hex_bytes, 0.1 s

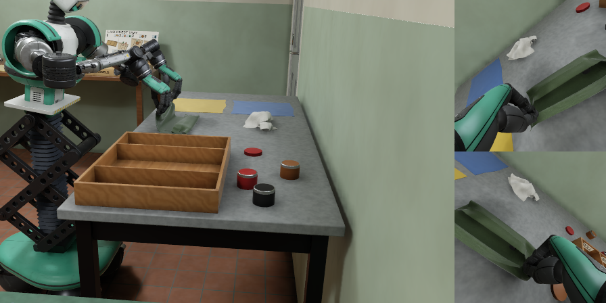R -239 402 1673, -5 100 6, 100 6 -7, 0, tips 16 45 124, 21 52 126, 5 49 127, -13 47 121, -28 49 109. L -223 400 1890, -7 100 -5, -99 -7 8, 0, tips 16 -46 124, 23 -51 126, 8 -48 125, -13 -47 122, -28 -49 109. Base. Camera 1325, 1 32 95, 100 -3 0

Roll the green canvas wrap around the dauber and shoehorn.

80086A7D181B7FE7FFFEC8008008008008008008008008008008008008008008007FE79B7CE7DC810800FF9800800800800800800800800800800800800800800800800800800
